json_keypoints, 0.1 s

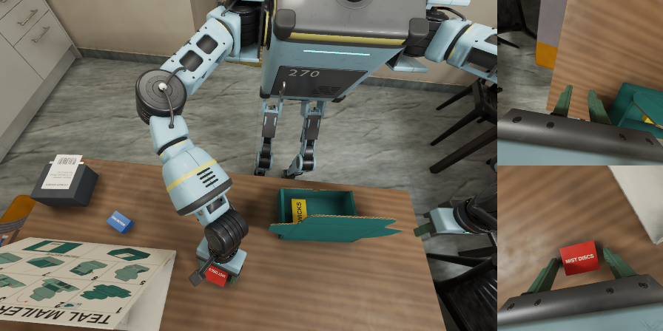R 662 -280 818, 31 -13 -94, -37 -93 1, 84. L 560 251 930, 1 1 -100, 1 -100 -1, 30. Base. Camera 705 -225 1497, -48 2 -87, -3 100 4
{"right": {"points": [624.8, -264.6, 930.7, 681.2, -232.1, 817.4, 643.2, -328.4, 818.1]}, "left": {"points": [559.4, 249.8, 1050.2, 560.7, 226.4, 929.9, 560.0, 276.2, 930.5]}, "base": [0.0, 0.0, 0.000]}

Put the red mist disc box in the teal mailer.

{"right": {"points": [624.5, -264.8, 930.6, 680.4, -233.9, 817.5, 644.0, -326.6, 818.0]}, "left": {"points": [559.4, 249.9, 1050.2, 560.7, 226.5, 929.9, 560.0, 276.3, 930.5]}, "base": [-0.1, 0.1, 0.000]}
